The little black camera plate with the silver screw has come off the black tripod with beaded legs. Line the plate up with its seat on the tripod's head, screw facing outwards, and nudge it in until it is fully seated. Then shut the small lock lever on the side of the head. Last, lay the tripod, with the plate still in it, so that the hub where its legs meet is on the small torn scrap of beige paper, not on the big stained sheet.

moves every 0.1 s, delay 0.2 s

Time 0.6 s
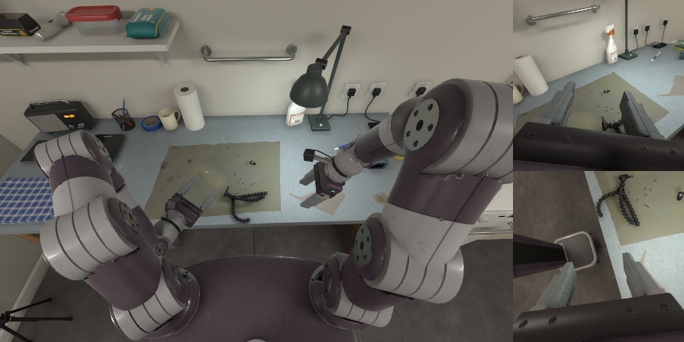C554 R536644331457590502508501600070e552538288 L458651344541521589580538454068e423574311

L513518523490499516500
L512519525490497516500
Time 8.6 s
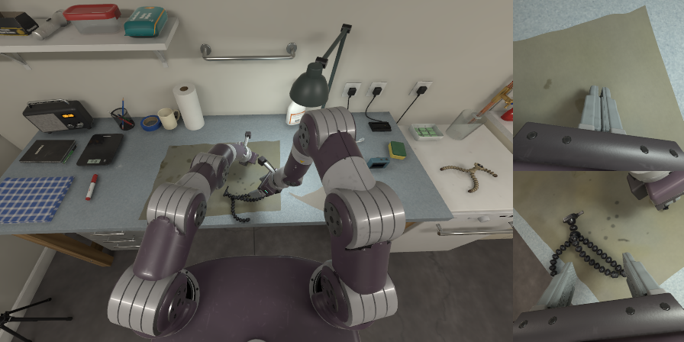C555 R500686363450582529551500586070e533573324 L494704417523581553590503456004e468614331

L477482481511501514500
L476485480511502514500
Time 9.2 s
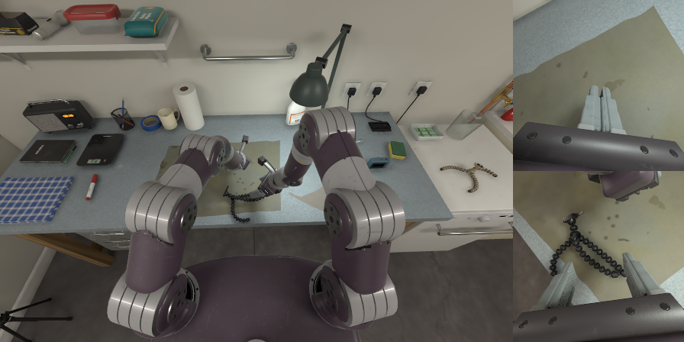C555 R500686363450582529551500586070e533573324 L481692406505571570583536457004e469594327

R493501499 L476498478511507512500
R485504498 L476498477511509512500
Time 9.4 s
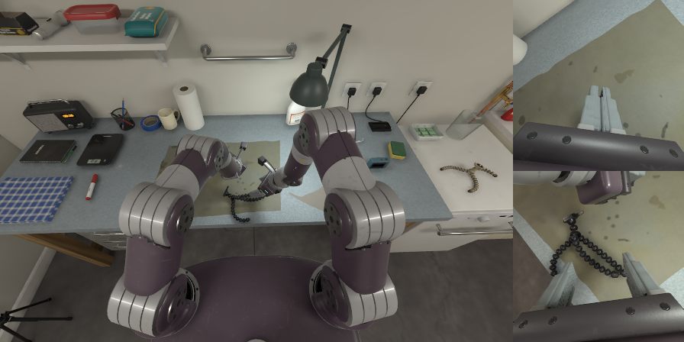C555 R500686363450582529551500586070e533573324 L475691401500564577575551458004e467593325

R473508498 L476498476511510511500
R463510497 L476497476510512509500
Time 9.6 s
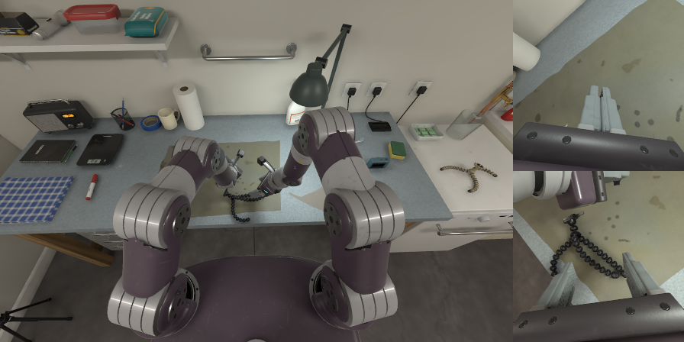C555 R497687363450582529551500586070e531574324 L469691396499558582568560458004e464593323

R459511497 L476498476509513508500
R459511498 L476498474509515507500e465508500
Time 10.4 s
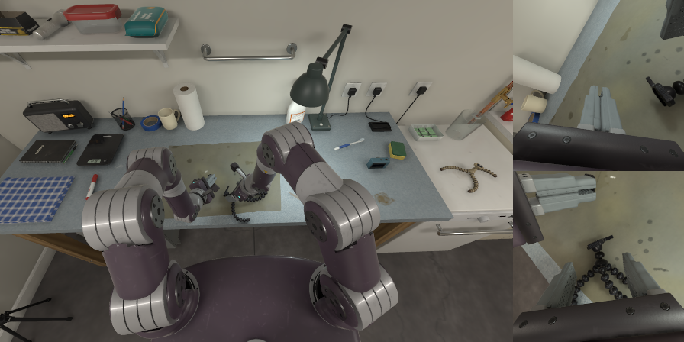C555 R475694362451582529551500586070e516582322 L451690376524540589537581454004e439598320

L480498473501519497500
L481499472500518496500
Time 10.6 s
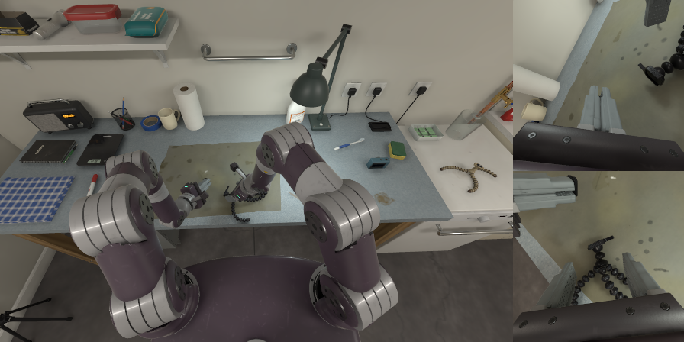C555 R475694362450582529551500586070e516582322 L445689369538537585530582451004e423600315

L481498473499518494500
L481498474499518493500
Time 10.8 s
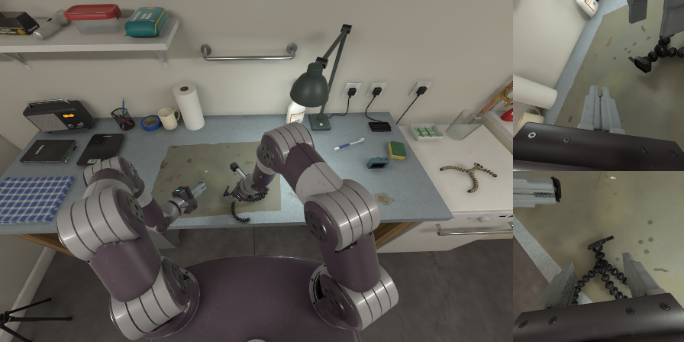C555 R475694362450582529551500586070e516582322 L442689365547536581526582448004e418600313

L481497474498517493500
L482497474497517492500
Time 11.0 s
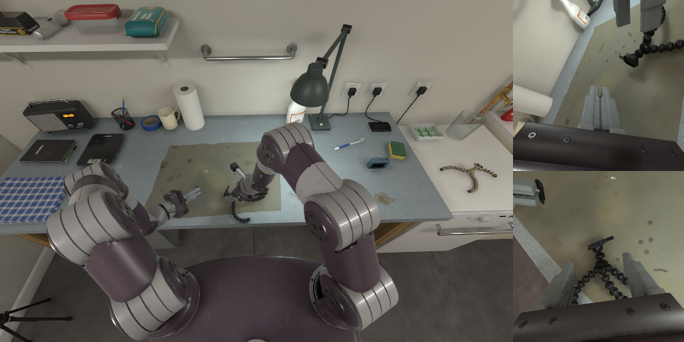C555 R475694362450582529551500586070e516582322 L437689358561533572522580444004e406602308

L482497474496517492500
L483496474496516491500
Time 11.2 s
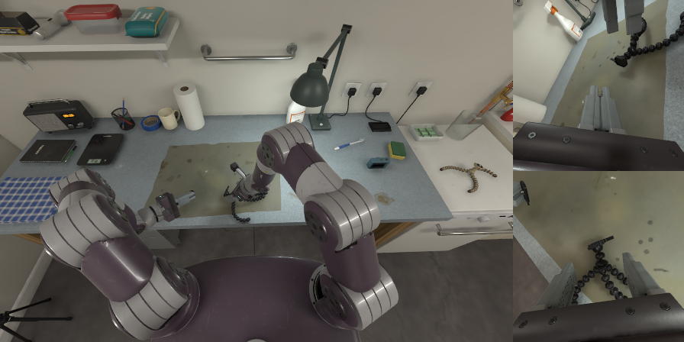C555 R475694362450582529551500586070e516582322 L433688353571531564519578441004e401604305

L483495474496515490500
L483495475496515490500
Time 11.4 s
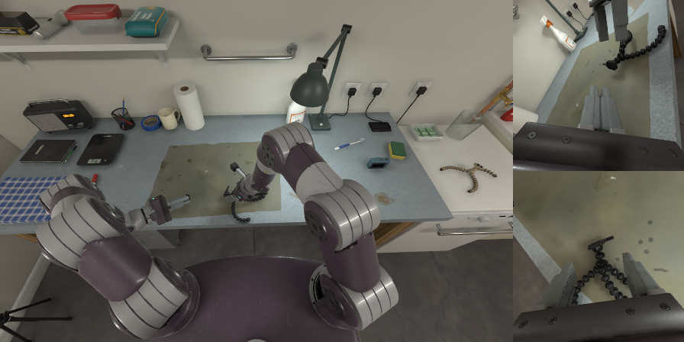C555 R475694362450582529551500586070e516582322 L429688347580528554517575436004e397607303

L484496477495514490500
L485496478495513490500
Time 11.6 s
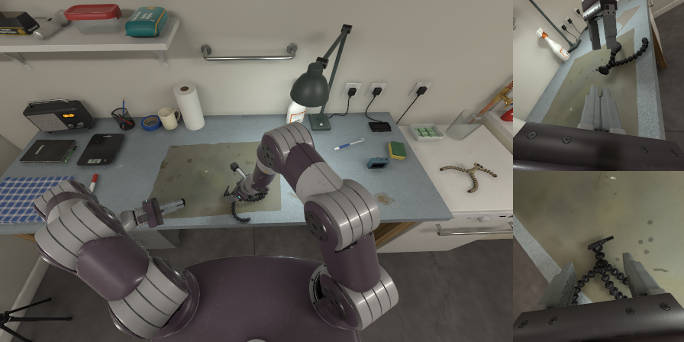C555 R475694362450582529551500586070e516582322 L426687343585524547516573434004e395608302

L489496483496510492500
L493497488498507495500
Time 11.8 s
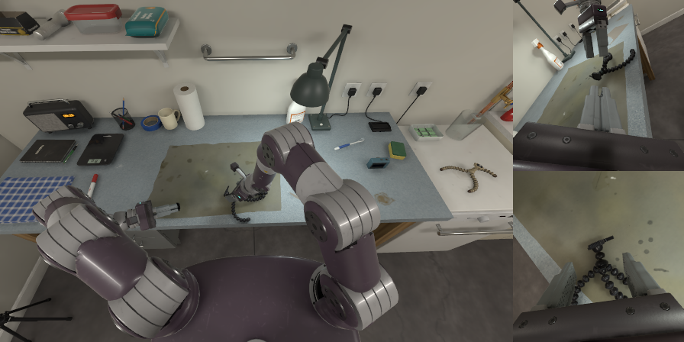C555 R475694362450582529551500586070e516582322 L422686337592518535514569429004e391614301

hold
L500499497
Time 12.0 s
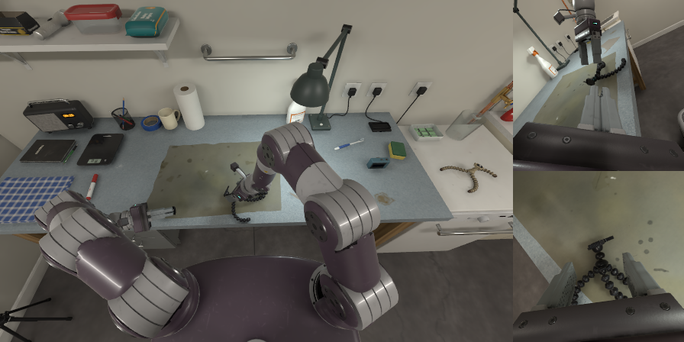C555 R475694362450582529551500586070e516582322 L419685334595514528513566426004e391617300

hold
L501499499499500500500
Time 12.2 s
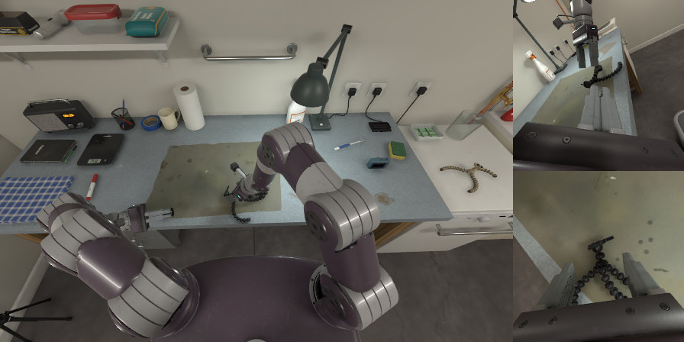C555 R475694362450582529551500586070e516582322 L419685333596513526512566426004e390618300

L501499499
hold
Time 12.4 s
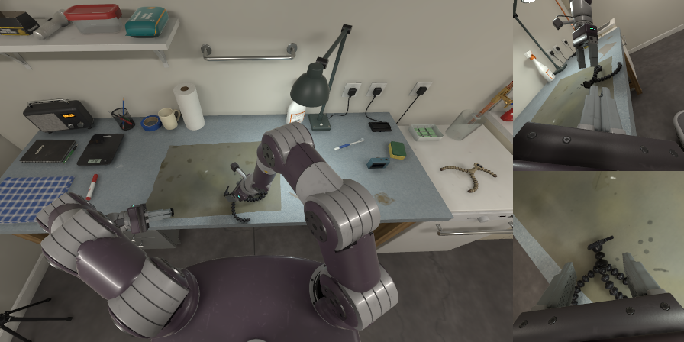C555 R475694362450582529551500586070e516582322 L419685333596513526512566425004e390618300

hold
hold
L502499499
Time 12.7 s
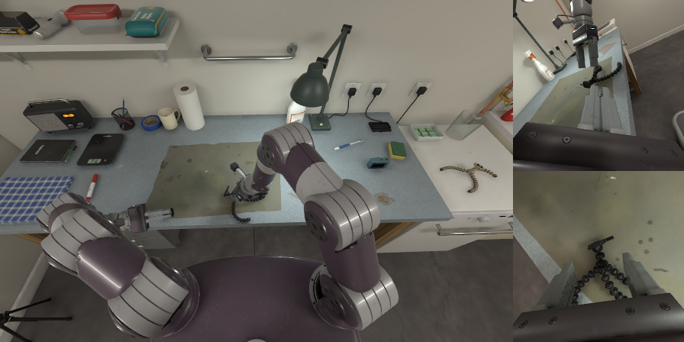C555 R475694362450582529551500586070e516582322 L419685333596513526512565425004e390618300

R502498499 L503499500
L502498500501500500500
hold
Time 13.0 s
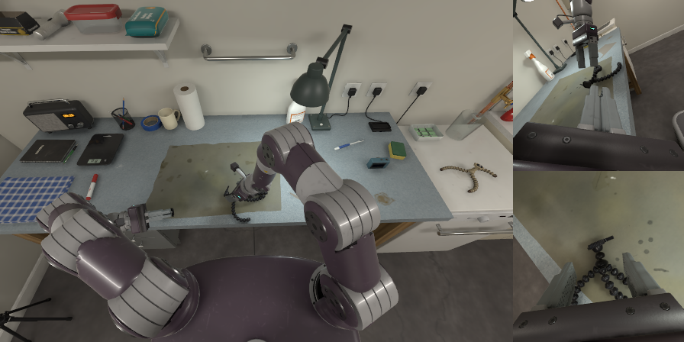C555 R475694362450582529551500586070e516582322 L419685333596513526512565425004e390617300

L501499499
hold
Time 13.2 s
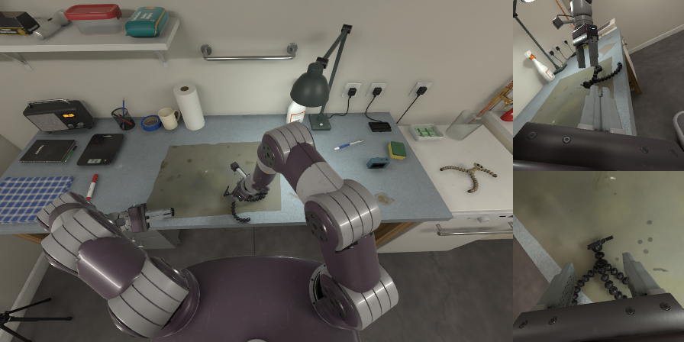C555 R475693362450582529551500586070e516582322 L419685334596513526512566426004e390617300

R500502500500500500474
R499507500
R496515501
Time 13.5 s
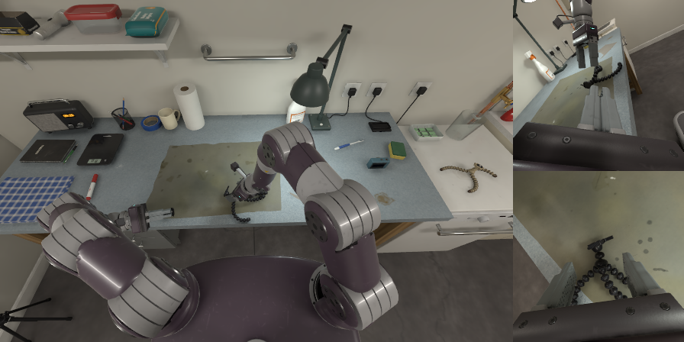C555 R475693362450582529551500586065e516582323 L419685334596512526512566426004e390618300

R494523502
R494524503
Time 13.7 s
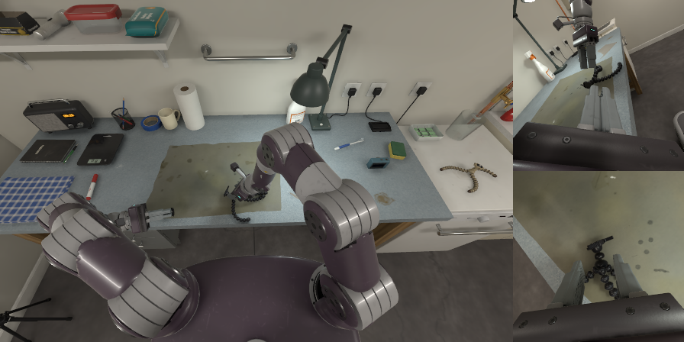C555 R475695363450582529551500586044e516583323 L419685334596513526512566426004e390618300

R494522503
R496516502
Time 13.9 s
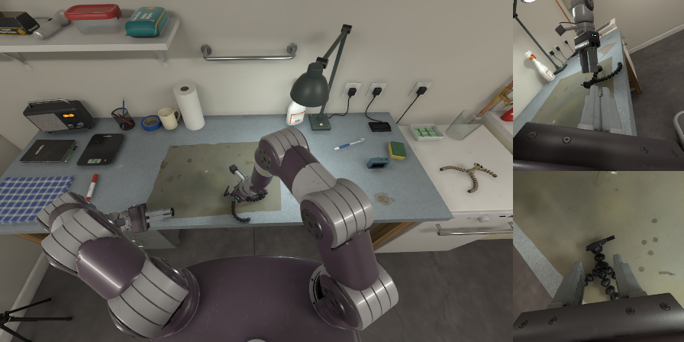C555 R473700363450582529551501586044e514588324 L419685334596513526512566426004e390617301

R498510501
R500505500
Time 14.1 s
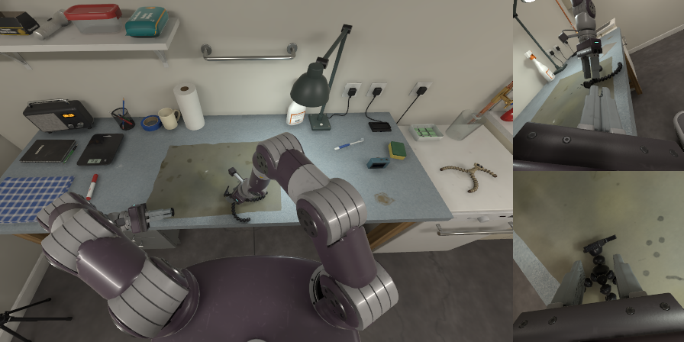C555 R471706364451582529551501586044e513595325 L419685334596513526512566426004e390617300

R500501499
hold
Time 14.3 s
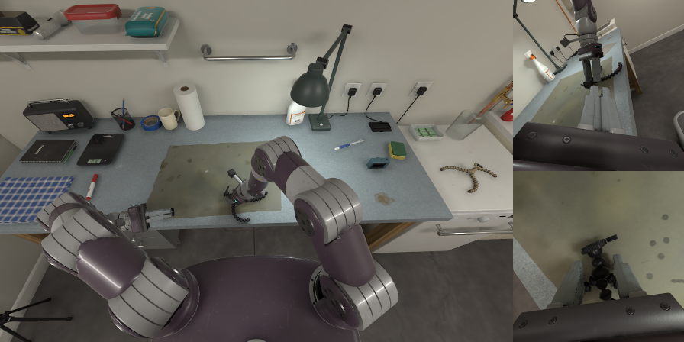C555 R471708365450582529551501586044e512596326 L419685334596513526512566426004e390617300

hold
R501499499500500500460
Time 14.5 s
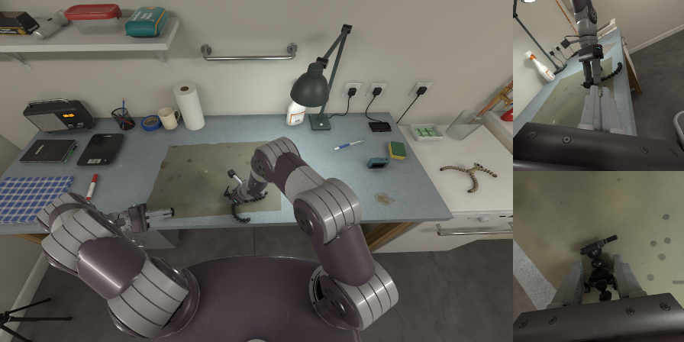C555 R471708365450582529551501586044e512596326 L419685334596513526512566426004e390617300

R501499499500500500460
R501499499500500500473
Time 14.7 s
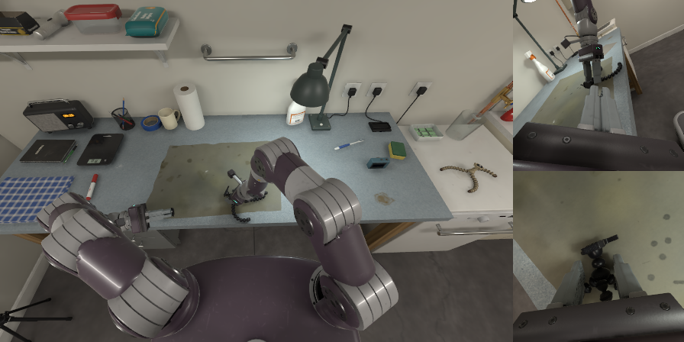C555 R471708365450582529551500586042e512596326 L419685334596513526512566426004e390618300

hold
hold
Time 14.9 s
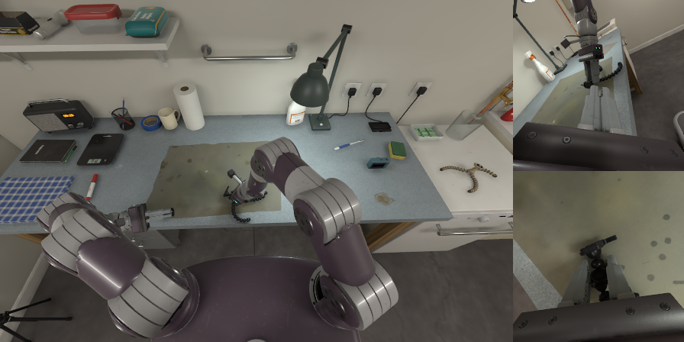C555 R471708365450582529551500586026e512596326 L419685334596513526512566426004e390618300

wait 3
R498495499502499501500
R494489498503497502500
R485482496506494503500
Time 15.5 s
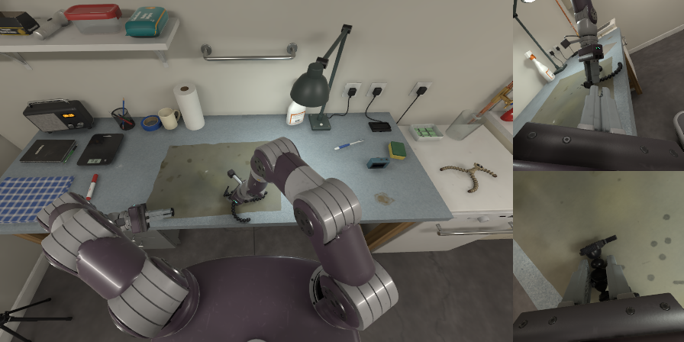C555 R470707365450581529550500586026e512596325 L419685334596513526512566426004e390617300

R476478494509492505500
R470476494512491506500
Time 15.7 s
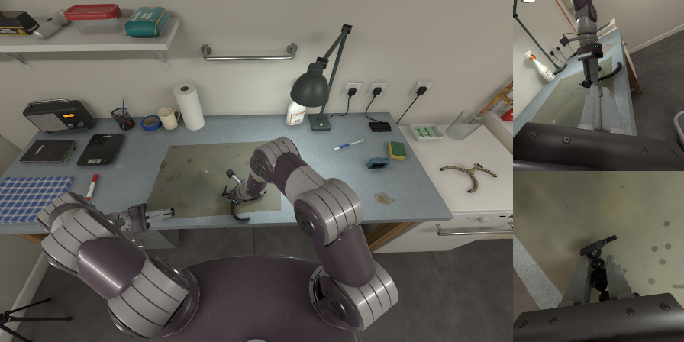C555 R468705364448580530548499588026e512595325 L419685334596513526512566426004e390617300

R468477494513490507500
R468480493513489508500
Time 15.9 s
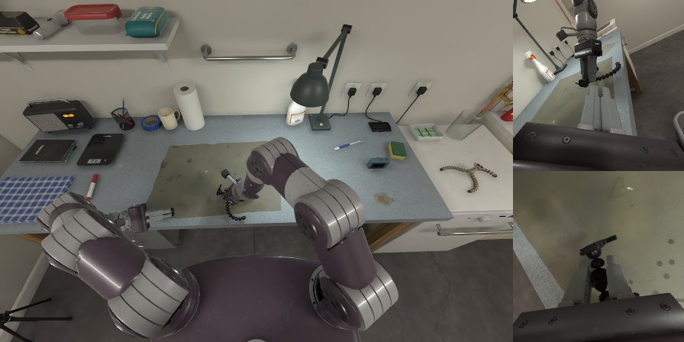C555 R461699363442574533541491591026e509592321 L419685334596512526512566426004e390618300

R468482493513489508500
R468484492514490508500
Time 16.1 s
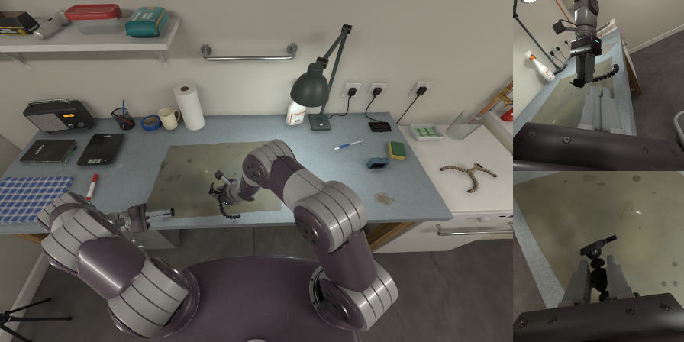C555 R455696362437569535536486592026e508592320 L419685334596512526512566426004e390618301

R467485492514490508500
R468486492514490508500
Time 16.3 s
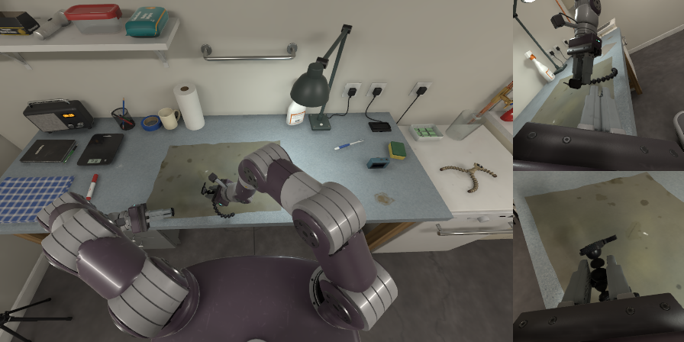C555 R446691360429560537529477593026e505594316 L419685334596513526512566426004e390617300

R468487492514491508500
R468489492514492509500 L497498499501501501500
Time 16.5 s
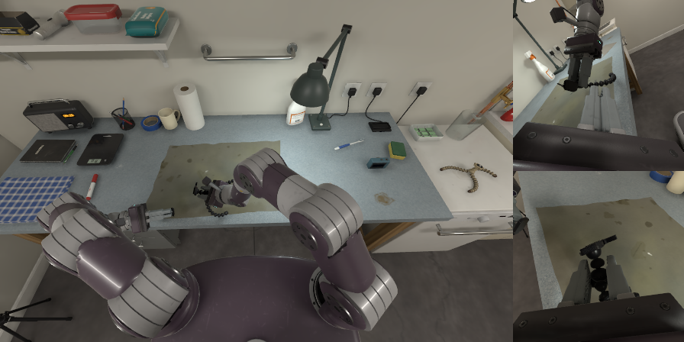C555 R439689359423552537523469592026e503596315 L419685334596513526512566426004e390617301

R468492492514492509500 L492497499502502503500
R470495492514492508500 L484496500504504506500
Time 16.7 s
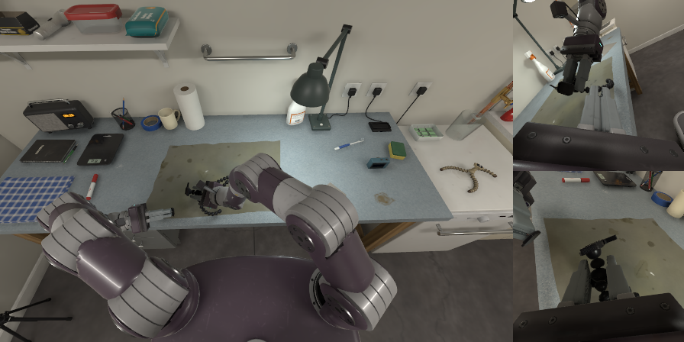C555 R433687357419546537521463590026e502597314 L419685334596513526512566426004e391617301

R473498492513493508500 L478496502505506509500
R479499493510495506500 L481499504505506509500
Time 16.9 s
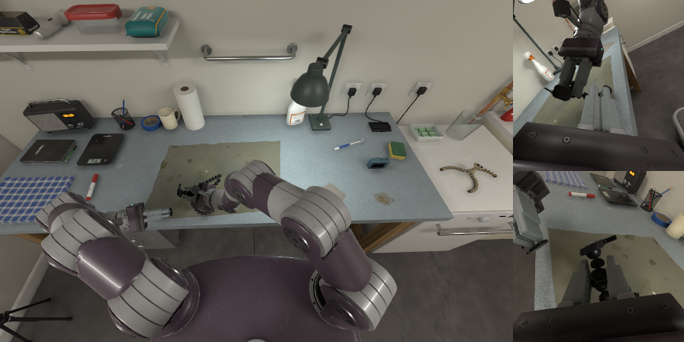C555 R426685356414536537518455587026e499602313 L416685334596515525508568427004e390617300

R487499495506497504500 L489502506504505507500
R495499497503498502500 L498504507503503504500
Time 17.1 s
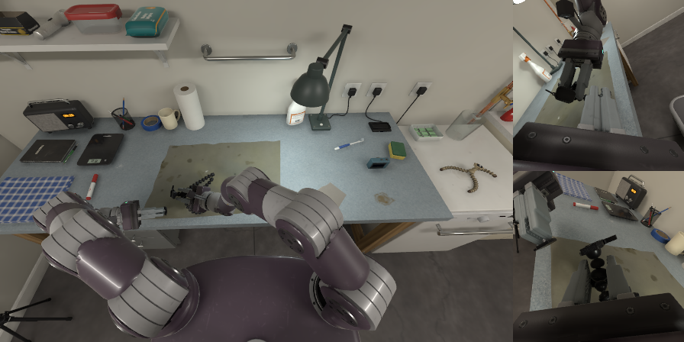C555 R421685354411529535516448584026e497607312 L411684335596521521500571429004e390616300

L504505506
L505503503
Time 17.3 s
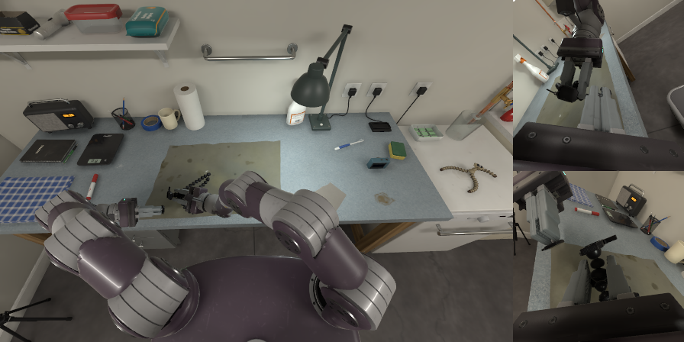C555 R418685353410525534516445582026e496610311 L409686336595525518494573431004e390618302

hold
hold
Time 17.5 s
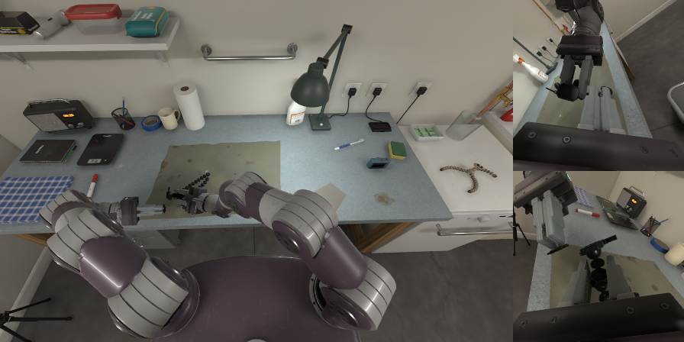C555 R418685353409525534516445582026e496611311 L410687337595525518494573432004e390618302

hold
hold
Re502503496 L503498501
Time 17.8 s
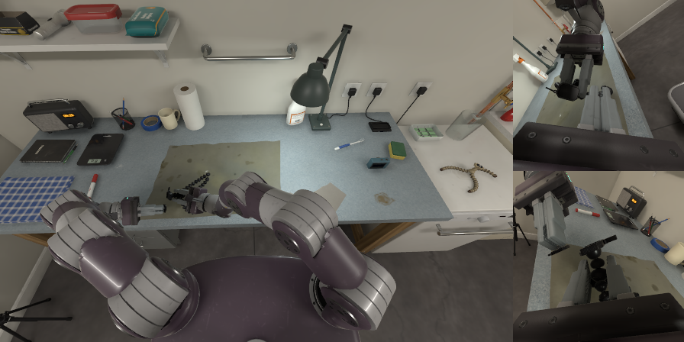C555 R418685353409525534516445582026e496611311 L410687337595525518494573432004e390618303

L505497503500501500500
L507496505501502500500
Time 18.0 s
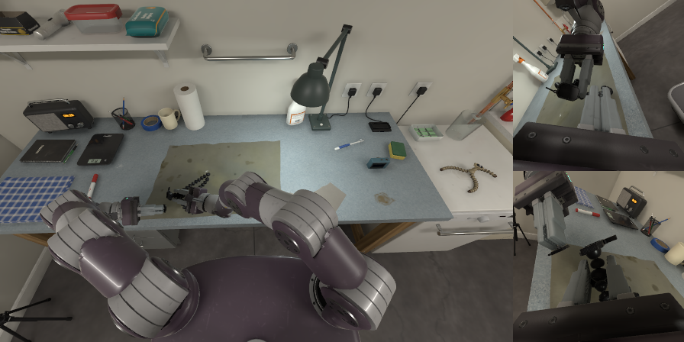C555 R418685353410525534516445582026e496611311 L410687338595525518494573432004e390618303

L507496505501502500500
L505497504
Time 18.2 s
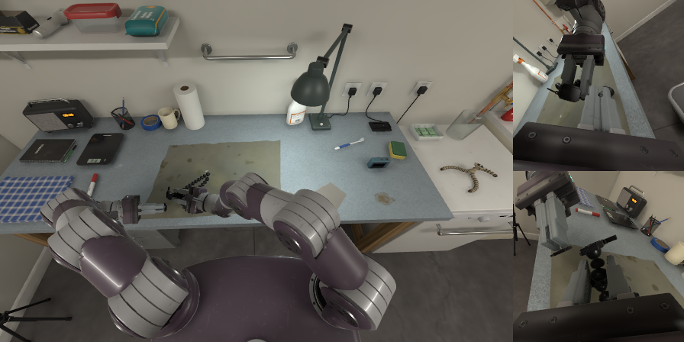C555 R418685354410525534516445582026e496611310 L411685339595525517493573432004e391617303

L503497502
hold
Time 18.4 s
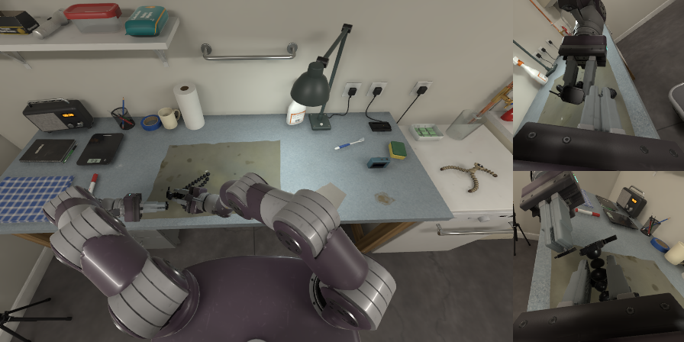C555 R418685354410525534516445582026e496611310 L412685340596525516492573432004e392617305

hold
hold
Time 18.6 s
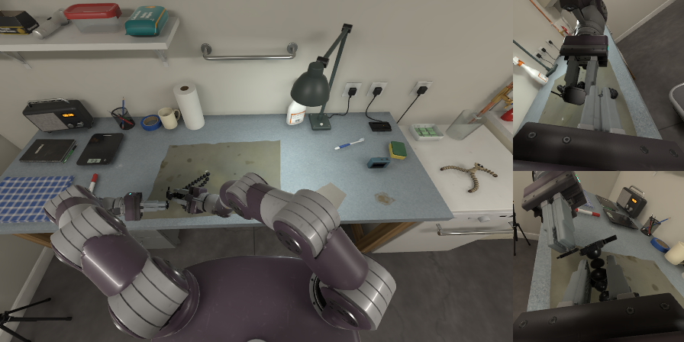C555 R418685353410525534516445582026e496611310 L413685341596525516493573432004e392617305

L503496501500499502500
L504493503
L504492504500499502500
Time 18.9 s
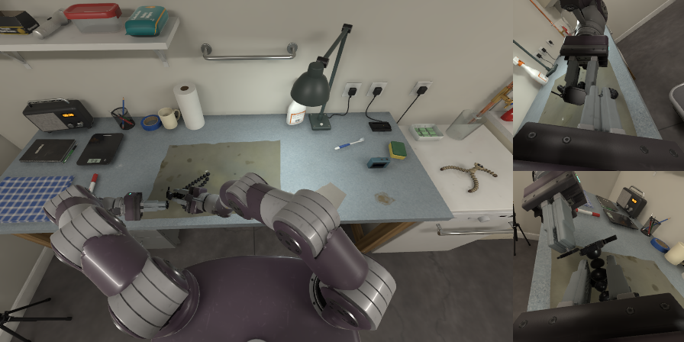C555 R418685353410525534516445582026e497611310 L413684341595525517492573432004e392616305

L503493504
L502492505
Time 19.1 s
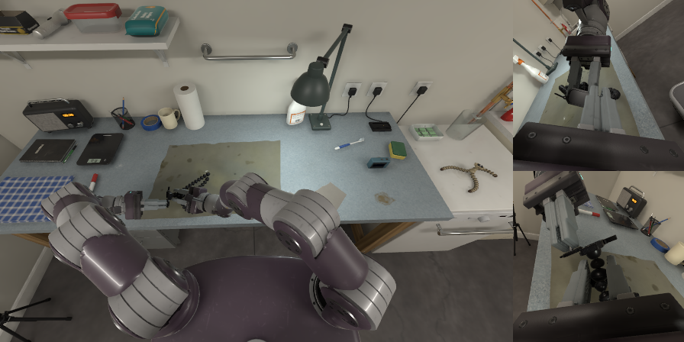C555 R418685354410525534516445582026e496611310 L413683342595527517492573432004e392614305

L502491506
L503491506
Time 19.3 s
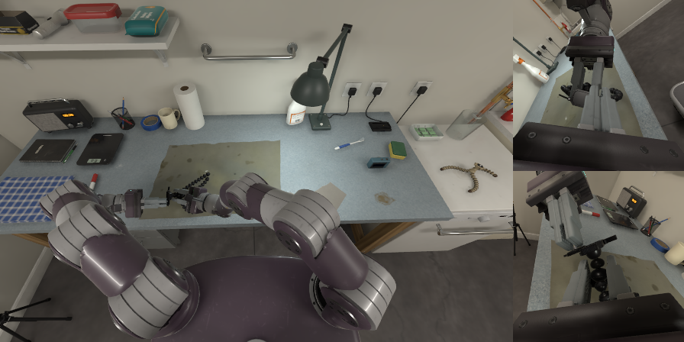C555 R418685353409525534516445582026e496611310 L414682343595527517492573432004e393613306

L503492505
L503494504
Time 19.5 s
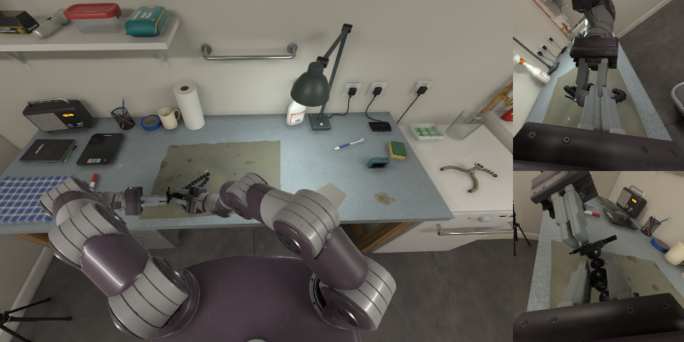C555 R418685353410525534516445582026e496611310 L414680344595527517492573432004e393612307

L503495503
L504497502
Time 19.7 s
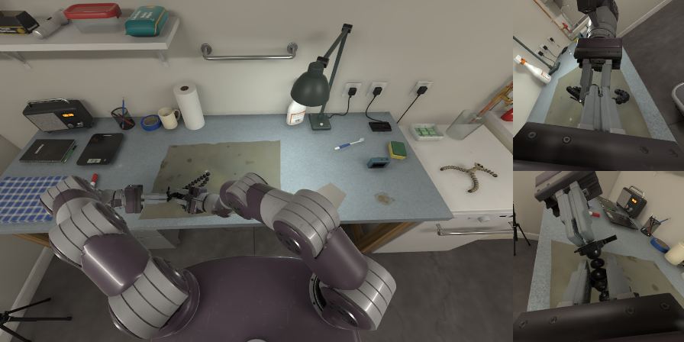C555 R418685353410525534516445582026e496611310 L414679346595527517492573432004e394610308

L504499502
L504501501
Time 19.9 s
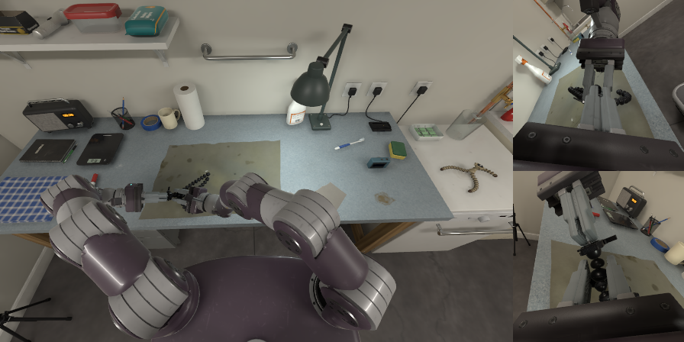C555 R418685354410525535516445582026e496611310 L415678347595527517492573432004e394610308

hold
L502500499
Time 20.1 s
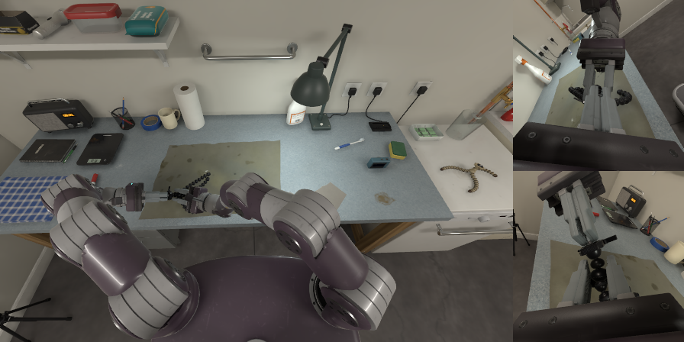C555 R419685354410525535516445582026e497611310 L415678347595527517491573432004e394610308

L501500498
L501499498
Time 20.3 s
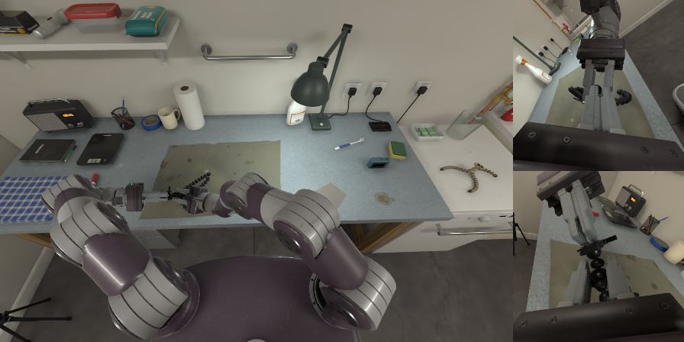C555 R419685354410525535516445582026e497610310 L415678347595527517492573432004e394610308

hold
hold
